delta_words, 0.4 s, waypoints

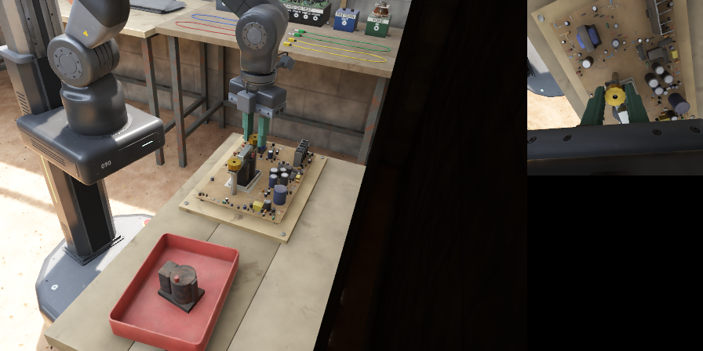R 7 433 721, 0 100 1, 80 0 -60, 26. Camera 1375, 3 59 80, 100 -6 0

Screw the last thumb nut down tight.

R right 0 cw 6 close 26
